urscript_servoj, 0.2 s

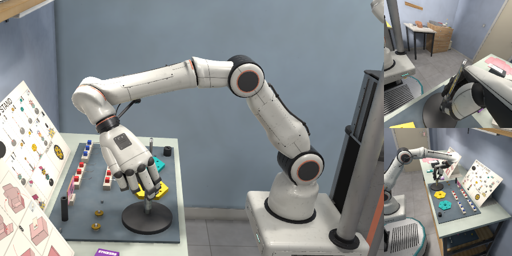R joints -6 34 71 -21 134 -156, 534 141 110, -30 -14 -94, -49 87 2, 13, tips 21 48 177, 34 81 178, 9 83 178, -14 57 88, -30 57 79. Torso joints 334. Base. Camera 543 1111 721, -11 -91 -40, -99 8 9
servoj([-0.1110, 0.5894, 1.2446, -0.3601, 2.3403, -2.7221])
rq_move(231)
set_thumb([0.021, 0.048, 0.177])
set_index([0.034, 0.081, 0.178])
set_middle([0.009, 0.083, 0.178])
set_ring([-0.014, 0.057, 0.088])
set_little([-0.030, 0.057, 0.079])
set_torso([0.334])
set_base([0.000, 0.000, 0.0000])

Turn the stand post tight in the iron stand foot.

servoj([-0.1111, 0.5898, 1.2432, -0.3616, 2.3419, -2.7221])
rq_move(255)
set_thumb([0.023, 0.061, 0.173])
set_index([0.032, 0.074, 0.176])
set_middle([0.009, 0.076, 0.176])
set_ring([-0.014, 0.058, 0.084])
set_little([-0.030, 0.058, 0.076])
